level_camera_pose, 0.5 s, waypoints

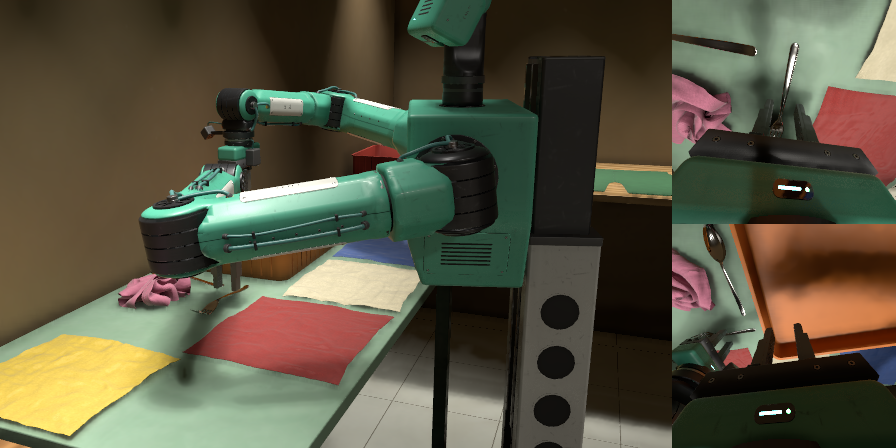R -217 320 1444, 0 100 -1, 37 1 93, 29. L -225 453 1251, -1 100 0, 92 1 -38, 31. Base. Camera 489, 0 26 97, 100 1 0
R446580611500600499537501593029 L444613563499600500592501462031 B500500500

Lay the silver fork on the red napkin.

L444620562500600500592500462031
